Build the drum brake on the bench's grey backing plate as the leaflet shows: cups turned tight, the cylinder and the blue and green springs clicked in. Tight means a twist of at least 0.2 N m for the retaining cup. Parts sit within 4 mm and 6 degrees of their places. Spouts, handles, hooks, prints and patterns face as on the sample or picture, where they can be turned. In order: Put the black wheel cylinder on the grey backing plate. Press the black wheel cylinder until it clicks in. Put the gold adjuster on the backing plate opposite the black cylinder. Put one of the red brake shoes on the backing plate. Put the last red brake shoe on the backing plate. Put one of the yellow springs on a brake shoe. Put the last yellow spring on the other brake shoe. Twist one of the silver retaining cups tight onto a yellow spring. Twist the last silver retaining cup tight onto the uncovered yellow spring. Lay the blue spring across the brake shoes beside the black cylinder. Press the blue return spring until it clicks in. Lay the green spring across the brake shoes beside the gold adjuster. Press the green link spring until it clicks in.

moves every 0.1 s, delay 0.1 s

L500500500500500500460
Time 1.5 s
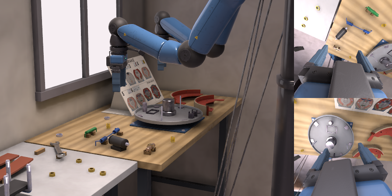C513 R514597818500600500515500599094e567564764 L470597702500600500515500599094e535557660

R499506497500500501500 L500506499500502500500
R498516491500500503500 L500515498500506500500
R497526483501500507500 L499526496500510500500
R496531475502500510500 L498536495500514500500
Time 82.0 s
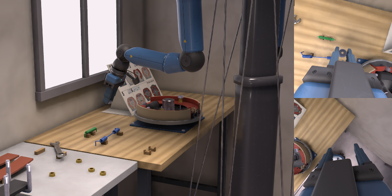C513 R626581853483591539591500541069e628569762 L456623760466593516543500590026e539569705

L550501511
L550500509
L550500507
L551501506
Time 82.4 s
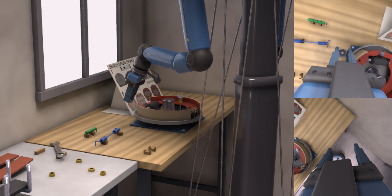C513 R626581853483591539591500541069e628569762 L478623765466592516543500590026e545566692

L551501506
L550501506
L550501505
L542504504
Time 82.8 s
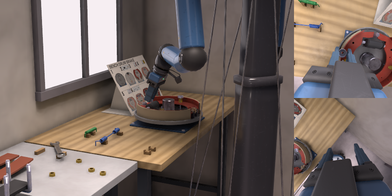C513 R626581852483591539591500541069e628569762 L501623767465592516543500590026e537563680

L527510503
L514510502
L506505501
hold
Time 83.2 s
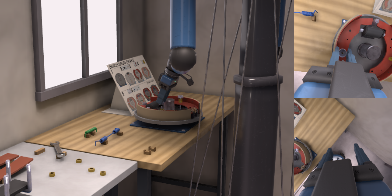C513 R626581853483591539591500541069e628569762 L512627768466593516543500590026e528563679

hold
hold
L499505500
L500510500499500500500
L500511500
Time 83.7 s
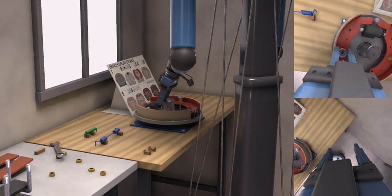C513 R626581852483591539591500541069e628569762 L512628768466593516543500590026e528563679

L500509501500501500500
L500505500500508500500
L501502500500515500500
L501502500500518500500
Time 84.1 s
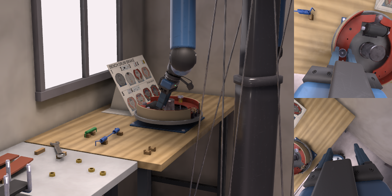C513 R626581853483591539591500541069e628569762 L512631768467593517548501588026e529563679

L501502500500519500500
L501502500500519500500
L501502500500519499500
L501501500500519499500
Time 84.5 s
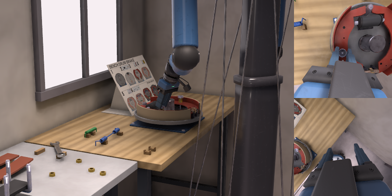C513 R626581852483591539591500541069e628569762 L512631769473593526570501571026e531562675

L501501500500519500500
L501501500500519500500
L501501500500519500500
L501501500499519500500
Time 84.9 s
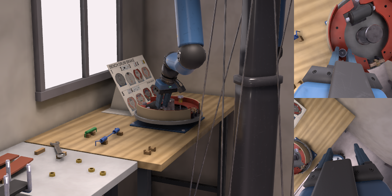C513 R626581852483591539591500541069e628569762 L512631769481593533588500548026e536560673

L501501500499518500500
L501501499500518500500
L501501499500519500500
L501501499499519500500
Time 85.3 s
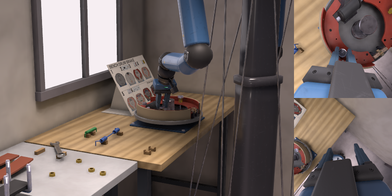C513 R626581852483591539591500541069e628569762 L513631769491593537598500522026e543560673

L501501499499519500500
L501501499500519500500
L501501499500519500500
L501501499500519500500
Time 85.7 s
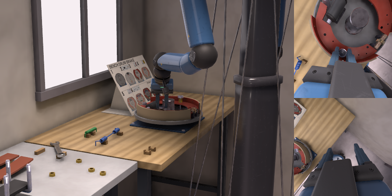C513 R626581853483591539591500541069e628569762 L513631769502593538600500493026e547561677

L501501499499519500500
L500501499499518500500
L500501499500518500500
L500501499500519500500
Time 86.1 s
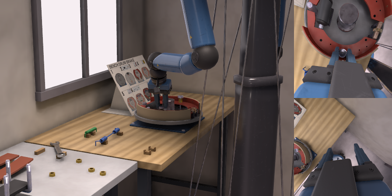C513 R627581853483591539591500541069e628569762 L514631769513593535594500465026e549562682

L500501499500519500500
L500501498500519500500
L500501499500518501500
L500501499499512501500
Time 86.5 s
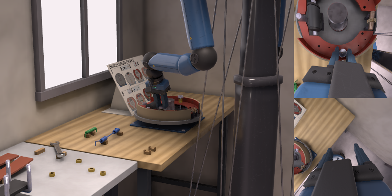C513 R627581853482591539591500541069e628569762 L514631769521593531583500444026e548564687

hold
L500501500500503500500
hold
hold
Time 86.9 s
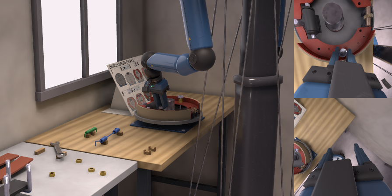C513 R626581853482591539591500541069e628569762 L514631769525593528575500434026e547565689

L500501500500502501510
L500501500500502501508
hold
hold
hold
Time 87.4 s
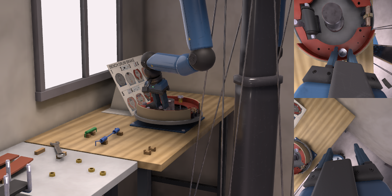C513 R626581852483591539591500541069e628569762 L514632768525593528574500433036e547565689

L500499500
L500497500
L499486500
L495476500499499500500
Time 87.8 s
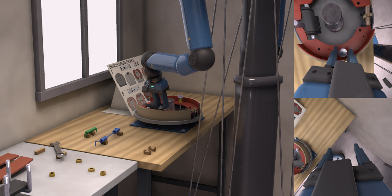C513 R626581853483591539591500541069e628569762 L514630768525593528574501432034e547565689

L477476499497497501500
L459482499496494503500
L449491496494493505500
L446498491494493505500
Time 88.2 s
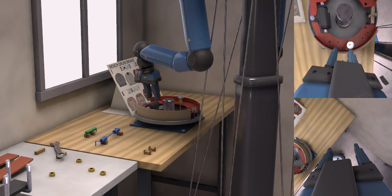C513 R627581852482591539591500541069e628569762 L501621768520595525578500437034e546566694

L448501481494493504500
L453501470494493504500
L460501461494493504500
L465501456494493504500
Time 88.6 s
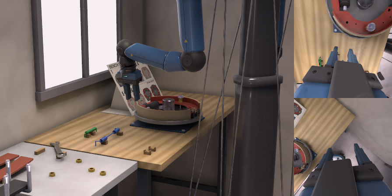C513 R626581853483591539591500541069e628569762 L479621758512598518584500446034e540568705

L467501454494494504500
L469504454494494504500
L471513455493493504500
L474523458492492504500
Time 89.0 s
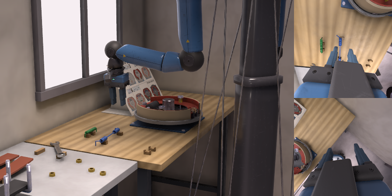C513 R627581852482591539591500541069e628569762 L465622738505599511589500454034e539569709

L482536470492492503500
L490545483492493503500
L496540493495496503500
L499529498
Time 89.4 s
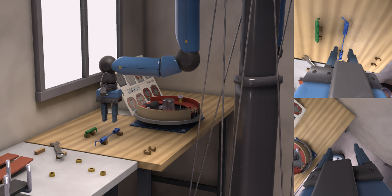C513 R626581852483591539591500541069e628569762 L458639727501600501593500464034e536569711

L501515500
L501505500
hold
hold
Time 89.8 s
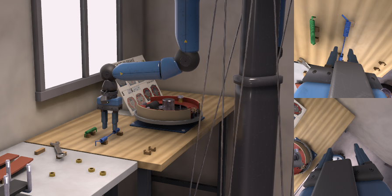C513 R626581853483591539591500541069e628569762 L458644727500600500594500465034e535569711

L500508500500500499484
L500516501
L500518501
L500515500
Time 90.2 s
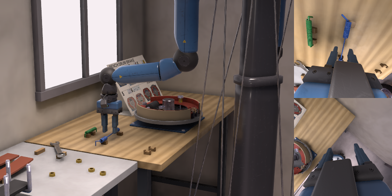C513 R626581852483591539591500541069e628569762 L458649727501600500594500465027e534569711

L500508500
L500502500
L500500500
hold
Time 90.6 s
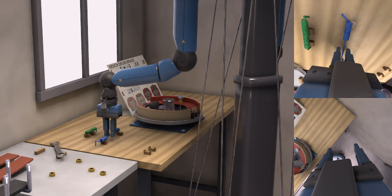C513 R626581853483591539591500541069e628569762 L458652727501600500594500465018e532569711

hold
hold
L500500500500499500482
hold
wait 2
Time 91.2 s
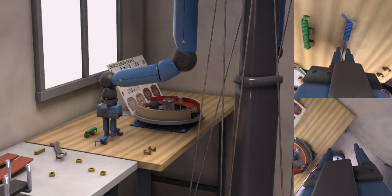C513 R626581853483591539591500541069e628569762 L458652727500600500594500466018e532569711

hold
hold
hold
hold
L500492500
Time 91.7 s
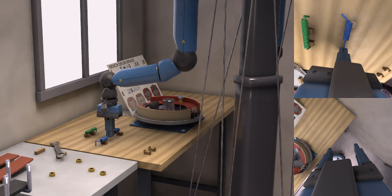C513 R626581853483591539591500541069e628569762 L458652727500600500594500466003e533569711

L500480500
L502467502
L504456505500501500500
L509453511
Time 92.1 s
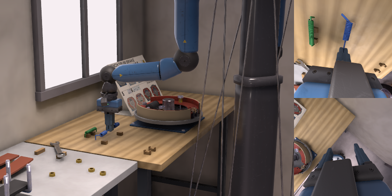C513 R626581853483591539591500541069e628569762 L458644727500600500594500466003e535569711

L515455520499501500500
L521463529499502500500
L525474536
L528485540501502499500
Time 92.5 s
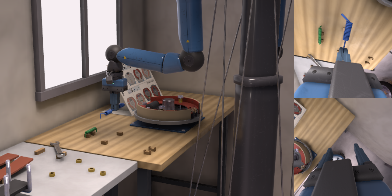C513 R626581852483591539591500541069e628569762 L464625736499600499593501464003e540569708

L530493543
L531497544
L532500544500501499500
L531501544500502499500
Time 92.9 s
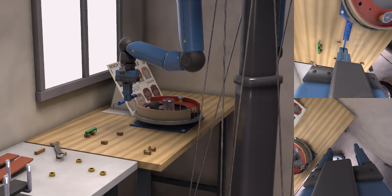C513 R626581852483591539591500541069e628569762 L477620754499600499592500462003e539569704

L531500544
L531500545501501500500
L531501545501501500500
L532501544501501499500
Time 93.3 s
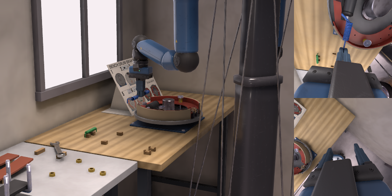C513 R626581852483591539591500541069e628569762 L491620774499600499592500460003e533569706

L532501544501501499500
L529508542500502499500
L526519538
L520525528
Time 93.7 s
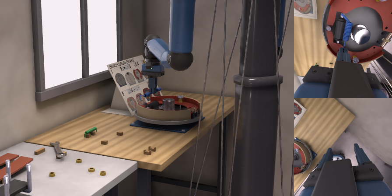C513 R626581852483591539591500541069e628569762 L505622792500600499591500458003e528569717

L511526514501500500500
L504520504
L500509500
hold
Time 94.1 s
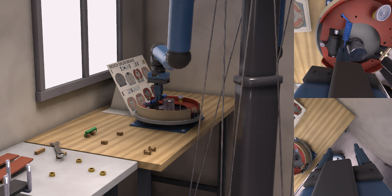C513 R626581853483591539591500541069e628569762 L510632800500600499591500458003e527569722

hold
hold
L501505501500501500500
L501510501
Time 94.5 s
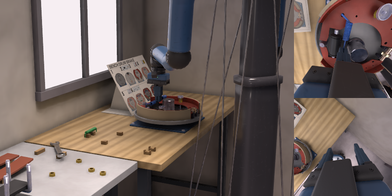C513 R626581852483591539591500541069e628569762 L510633800500600500591500458003e527569722

L501511500
L500509500
L500505500
hold
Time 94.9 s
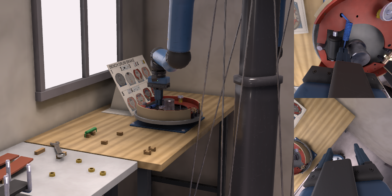C513 R626581853483591539591500541069e628569762 L510637800500600500590500457003e527569723

hold
L500500500500500500510
L500500500500500500505
L500499500
L500493500
L500488499
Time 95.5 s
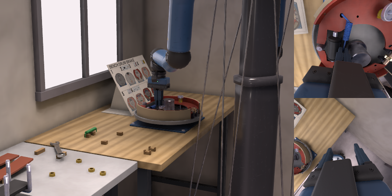C513 R626581853483591539591500541069e628569762 L510638800500600500590500457006e527569723

L502492499
L504498498
L503502498
L501506499
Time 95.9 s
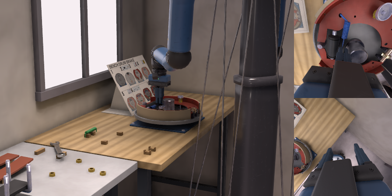C513 R626581853483591539591500541069e628569762 L511635800500600500590500457005e528569722

L499512501
L498515502
L498517502
L497518502
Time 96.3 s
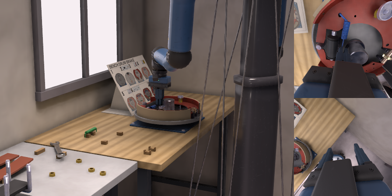C513 R627581851482590539591500541069e628569762 L511636800499600500590501457005e527568723

L497519502
L498517502
L497503504
R497501504
